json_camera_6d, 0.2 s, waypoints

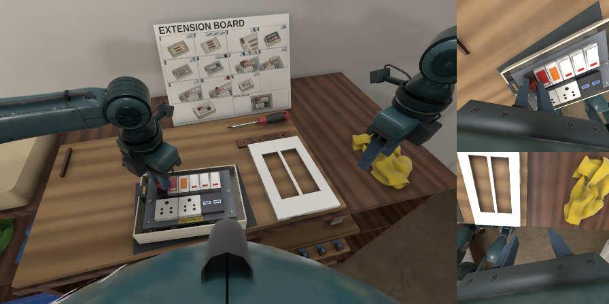R 300 9 451, 1 66 75, 87 -37 32, 60. L -149 64 491, 0 66 75, 86 39 -34, 17. Base. Head 0 49. Camera 507, 0 -66 -75
{"right": {"position": [0.300, 0.009, 0.451], "rotation": [-0.495, -0.650, 0.577, 0.869, -0.375, 0.323], "gripper": 0.060}, "left": {"position": [-0.149, 0.064, 0.491], "rotation": [0.519, -0.644, 0.562, 0.855, 0.392, -0.340], "gripper": 0.017}, "base": [0.000, 0.000, 0.000], "head": [-0.004, 0.851]}

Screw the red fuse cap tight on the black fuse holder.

{"right": {"position": [0.299, 0.009, 0.451], "rotation": [-0.496, -0.649, 0.577, 0.868, -0.377, 0.323], "gripper": 0.060}, "left": {"position": [-0.150, 0.063, 0.490], "rotation": [0.853, -0.394, 0.342, 0.522, 0.643, -0.561], "gripper": 0.000}, "base": [0.000, 0.000, 0.000], "head": [-0.005, 0.851]}
